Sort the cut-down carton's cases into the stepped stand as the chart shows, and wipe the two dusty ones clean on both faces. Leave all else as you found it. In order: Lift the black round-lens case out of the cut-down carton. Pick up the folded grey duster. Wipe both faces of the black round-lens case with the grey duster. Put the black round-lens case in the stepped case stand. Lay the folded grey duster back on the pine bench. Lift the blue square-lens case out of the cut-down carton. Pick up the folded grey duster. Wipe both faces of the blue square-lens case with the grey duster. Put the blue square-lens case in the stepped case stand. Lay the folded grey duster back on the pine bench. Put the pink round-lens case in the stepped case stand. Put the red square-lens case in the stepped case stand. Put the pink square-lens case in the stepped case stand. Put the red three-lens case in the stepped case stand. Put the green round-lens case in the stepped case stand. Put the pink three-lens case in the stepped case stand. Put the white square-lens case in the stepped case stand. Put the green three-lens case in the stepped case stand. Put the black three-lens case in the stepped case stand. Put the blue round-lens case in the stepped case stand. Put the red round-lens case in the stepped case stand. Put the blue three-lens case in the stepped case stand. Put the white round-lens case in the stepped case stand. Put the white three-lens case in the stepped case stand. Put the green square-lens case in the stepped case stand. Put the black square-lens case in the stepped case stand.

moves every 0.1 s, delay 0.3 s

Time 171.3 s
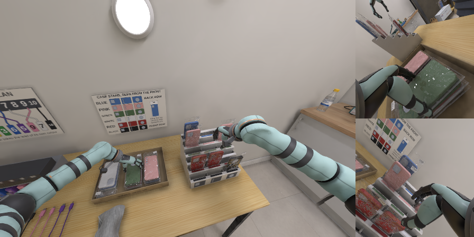C535 R548598348493600506481492598046t512510605i520568605m505569605e614577280 L438654349502600501403502475076t512505605i517417606m503416606e391595278 E506532

R479475499486505503500 L513480493511511500500
R478478499486505504500 L515483492512513500500
R477481501487505504500 L516484492512513500500
R475486502488507503500 L516484492512513500500
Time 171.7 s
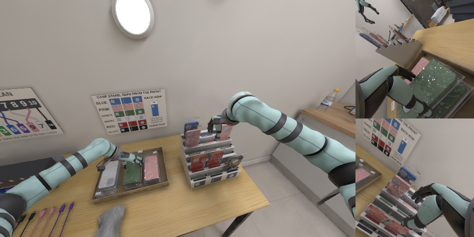C535 R539587348488598486488513598046t512510605i520568605m505569605e605565290 L442645347502599512401504487076t512505605i517417606m503416606e388592276 E506532

R473491503488508503500 L516484492513513501500t500489501i500508501m500504500
R471496504489509503500 L515484491513513500500
R469500504490510503500 L515484492512513500500
R467505504490511503500 L515484492512513500500
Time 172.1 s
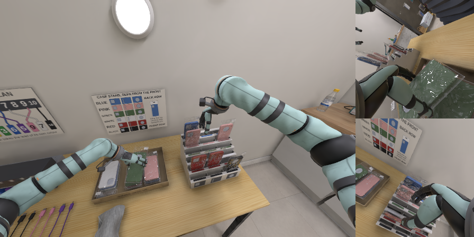C535 R527581349481593468497532595046t512510605i520568605m505569605e594555297 L449639345505595530400503508076t512505605i518417605m503416605e386592274 E506532

R466509505491511503500e464502510 L515484492513513500500
R466512506492512503500e464505508 L515485492513513501500
R465515506493513503500e463505506 L515485492512513501500
R465518506494513502500 L515484492512513500500
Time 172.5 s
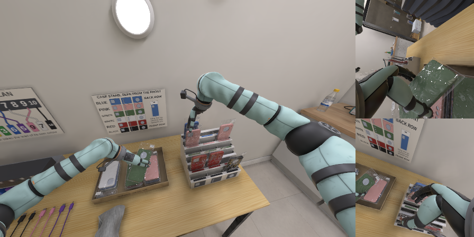C535 R512583351471585457510548587046t512510605i520568605m505569605e579553303 L456632342513588546404499528076t512505604i518417605m503416605e386593272 E506532

R465519507494513502500 L516484492512513500500
R468520506495512502500 L515486493512512500500
R473517505497510502500 L513486494511511500500
R480513503498508501500 L511489494509509500500
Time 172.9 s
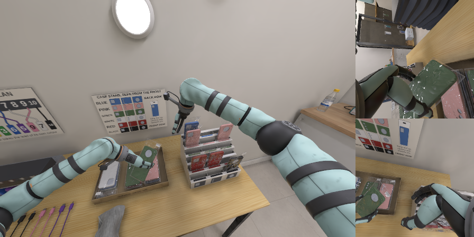C535 R496591355460579454525558578046t512510605i520568605m505569605e561555304 L463626340522578558412491546076t512505604i518417605m503416605e386593272 E506532

R488508501499505500500 L508492496506506500500
R494504500500503500500 L505495497503504500500
L502497498
hold
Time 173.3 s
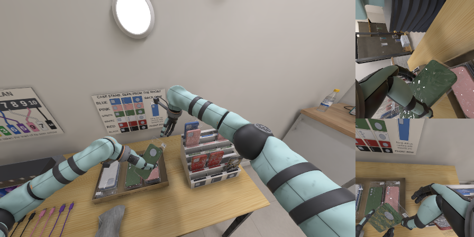C535 R486598357453576455533562571046t512510605i520568605m505569605e549556303 L468621338530570565418484556076t512505604i518417605m503416605e387594272 E506532

hold
hold
hold
hold
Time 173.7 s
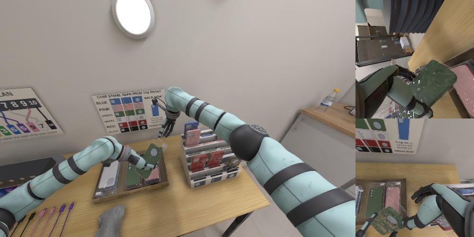C535 R485598357453576456534562571046t512510605i520568605m505569605e548556303 L468621338532569565419483557076t512505604i518417605m503416605e387594272 E506532

R502498498
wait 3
R500502497499500501500t500505500i500495500m500495500
R498508495497500501500
R494513490t500505500i500495500m500495500
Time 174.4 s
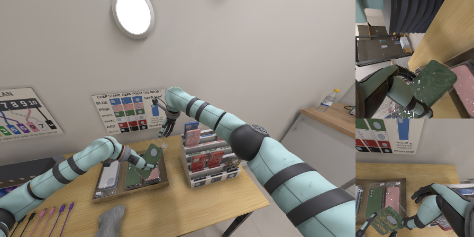C535 R485598357453576456533562571046t512510605i520568605m505569605e548556303 L468621338532569565419483557076t512505604i518417605m503416605e387594272 E506532

R490517486499501500500t500505500i500495500m500495500
R488518484t500505500i500495500m500495500
R487517484t500505500i500496500m500495500
R491513487t500506500i500496500m500495500
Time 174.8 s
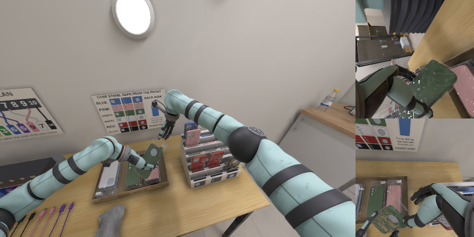C535 R483603354452575454533564569036t512514605i520563605m505563605e548560303 L468621338532569565419484557076t512505604i518417605m503416605e387594272 E506532

R494508491t500505500i500496500m500495500
Rt500506500i500496500m500495500
Rt500506499i500496500m500494499
R501498498t500506499i500495500m500494499
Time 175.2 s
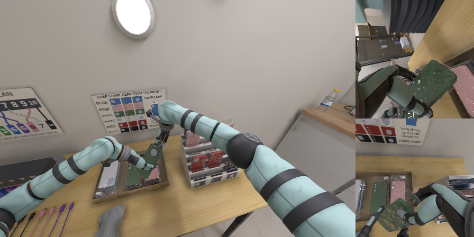C535 R478610349452574454534564569024t513521605i520558605m505557605e547564302 L468621338532569565419483557076t512505604i518417605m503416605e387594272 E506532

Rt500505500i500495500m500495500
Rt500504500i500495500m500496500
Rt500499500i500495500m500501500
Ri500495500
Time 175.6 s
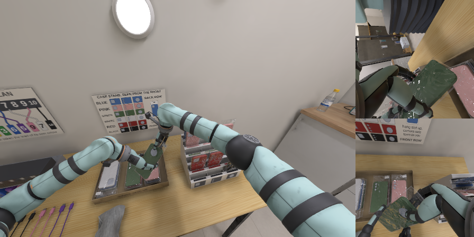C535 R477611348452574454534564569011t513527604i520552605m505550605e547564302 L468621338532569565419483557076t512505604i518417605m503416605e387594272 E506532

Rt500504499i499499500m500498500
Rt501511498i499498499m500495499
Rt501515496i499497498m500493498
Ri499495497m500494497 Lt501492501i500506501m499502500
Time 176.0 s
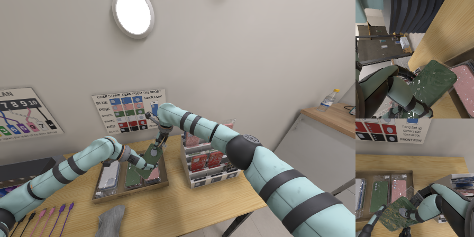C535 R477611348452574454534564569010t513526605i521548606m505550605e547564302 L468621338532569565419484557076t512505604i518417605m503416605e387594272 E506532

Rt501513496i499493498m500493497 Lt500497500i500502500m500501500
Ri499493498 Lt500501500i500499500m500499500
Rm499493497 Lt500501500i500499500m500498500
Lt500502500i500498500m500498500
Lt500502500i500498500m500497500
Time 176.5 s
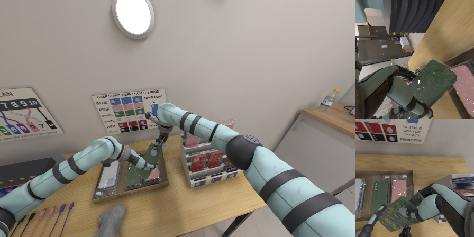C535 R477611348452574454534564569007t513529605i520549605m506549605e547564302 L468621338532569565419483557077t512506604i518417605m503416605e387594272 E506532

Lt500504499i500495499m500496500
hold
Lm500498500
hold
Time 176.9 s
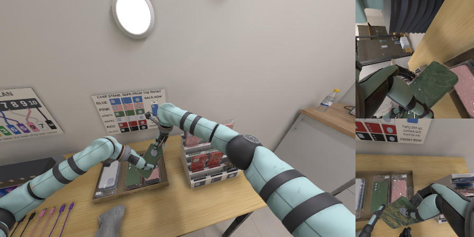C535 R477611348452574454534564569007t513529605i520548605m505548605e547564302 L468621338532569565419483557081t512509604i518413605m503413605e387594272 E506532

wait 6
L501498498
L500495495
R502497498 L497490491
R504493499500499500500 L494483485
R508487500501499500500 L492477479
